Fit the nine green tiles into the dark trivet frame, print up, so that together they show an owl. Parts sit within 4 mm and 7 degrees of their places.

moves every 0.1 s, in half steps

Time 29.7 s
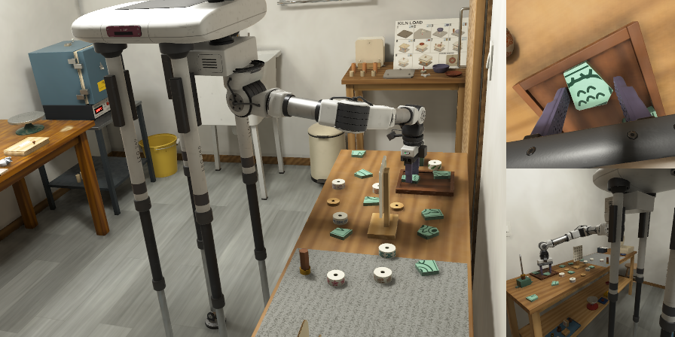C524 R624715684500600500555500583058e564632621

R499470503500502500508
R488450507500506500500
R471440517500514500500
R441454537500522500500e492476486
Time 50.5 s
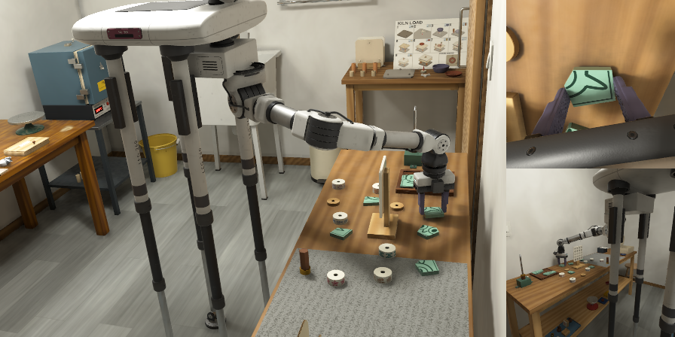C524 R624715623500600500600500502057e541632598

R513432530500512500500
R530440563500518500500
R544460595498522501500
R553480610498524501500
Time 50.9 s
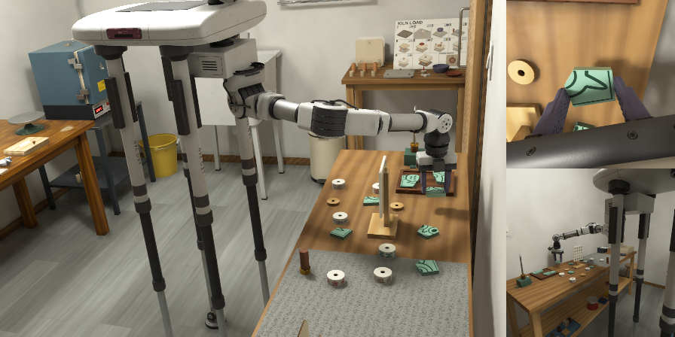C524 R630703636500600500599500489057e548626603

R553496615500524500500
R548508606502522499500
R541514590499518498500
R527526558499514498500
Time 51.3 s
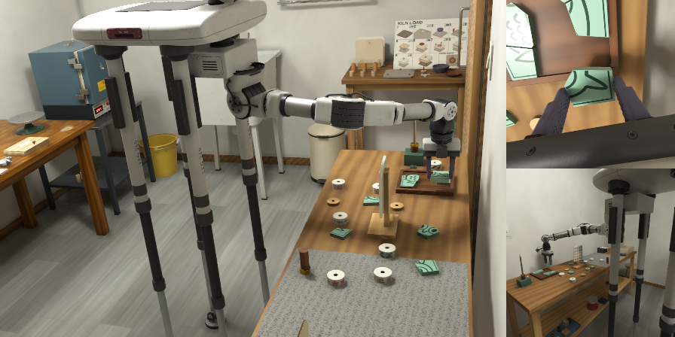C524 R640704658500600500596500473057e562627618

R513536530
R503532510502504499500
R501520502
R500508500500500500500
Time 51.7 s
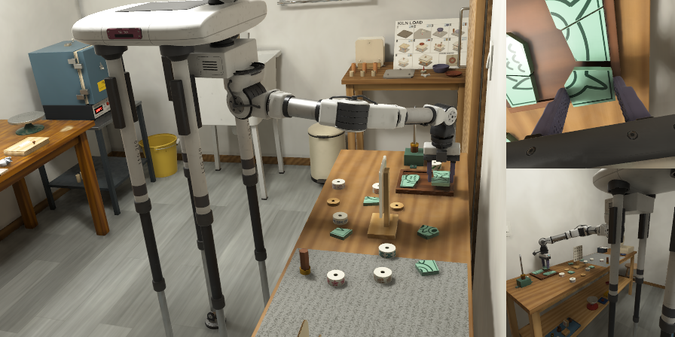C524 R642710662500600500595500469057e564631621

hold
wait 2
R500500500
R503502501
R503504501
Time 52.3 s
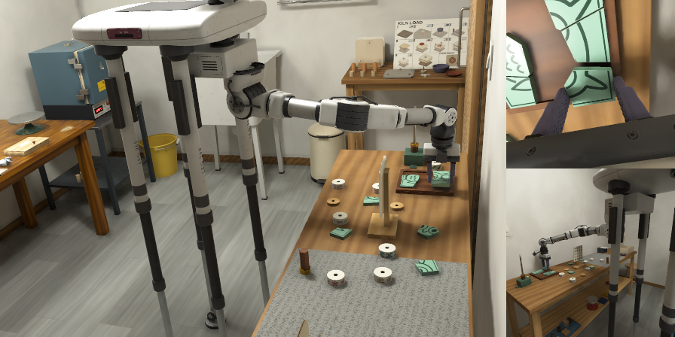C524 R642710662500600500595500469057e564631622

R502504503
R502506503
R501508502
R500510500
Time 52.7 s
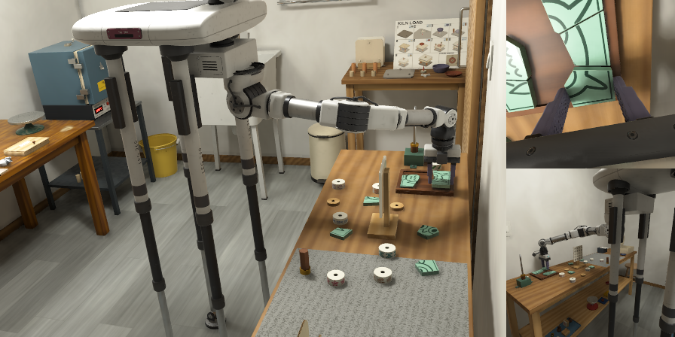C524 R643712663500600500595500469057e565632622

R500510500
R500510500
R500510500
R500508500
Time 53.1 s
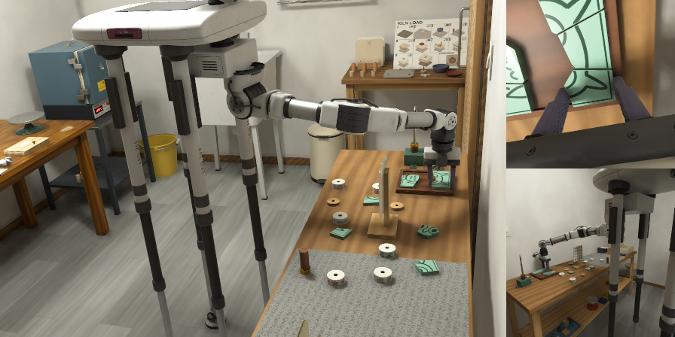C524 R643714663500600500595500469057e565633623

R500504500
R500502500500498500510
R500502500500498500507
hold
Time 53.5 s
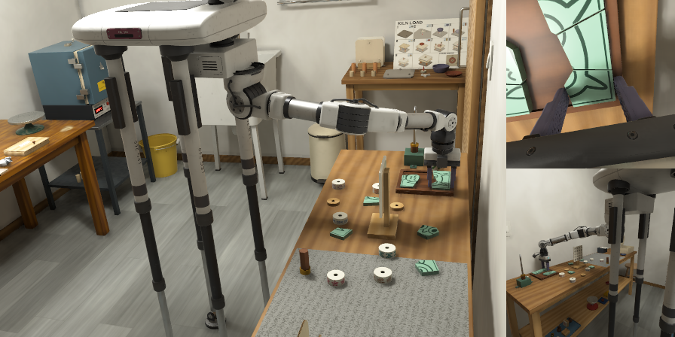C524 R643715663500600500595500470067e565634623

hold
hold
hold
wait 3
R500486500
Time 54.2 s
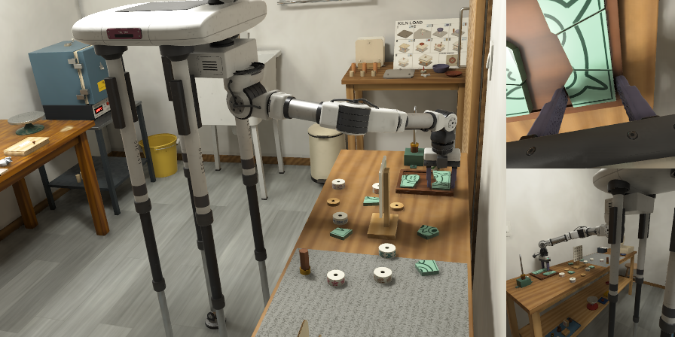C524 R643715663500600500595500470064e565634623

R497470499500502500497
R485450497500518500500
R466438494500538500500
R430450487500562500500
